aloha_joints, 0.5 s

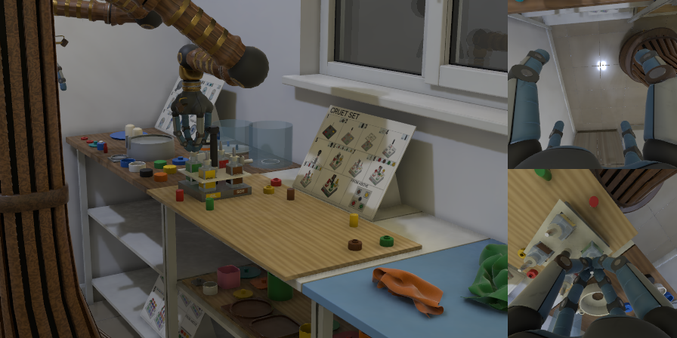R joints 21 52 -102 108 50 -92 1, 453 88 159, 0 0 -100, 0 100 0, 5, tips 0 -13 178, 12 0 178, 0 12 178, -13 0 179. L joints 20 68 101 131 -66 -97 -21, 111 655 309, 0 0 -100, 66 -75 0, 195, tips 0 110 179, 110 0 179, 0 -110 179, -110 0 179. Torso joints 560. Base. Camera -548 -2062 698, 48 84 -25, 87 -49 0
[0.358, 1.186, 1.756, 2.280, -1.155, -1.685, -0.359, 1.00, 0.000, 0.110, 0.179, 0.110, 0.000, 0.179, 0.000, -0.110, 0.179, -0.110, 0.000, 0.179, 0.365, 0.910, -1.781, 1.883, 0.877, -1.603, 0.011, 0.03, 0.000, -0.013, 0.178, 0.012, 0.000, 0.178, 0.000, 0.012, 0.178, -0.013, 0.000, 0.179, 0.560, 0.000, 0.000, 0.000]

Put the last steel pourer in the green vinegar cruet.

[0.357, 1.186, 1.756, 2.280, -1.155, -1.685, -0.359, 1.00, 0.000, 0.110, 0.179, 0.110, 0.000, 0.179, 0.000, -0.110, 0.179, -0.110, 0.000, 0.179, 0.367, 0.903, -1.789, 1.870, 0.867, -1.590, 0.003, 0.04, 0.000, -0.014, 0.178, 0.013, 0.000, 0.178, 0.000, 0.013, 0.178, -0.014, 0.000, 0.179, 0.560, 0.000, 0.000, 0.000]
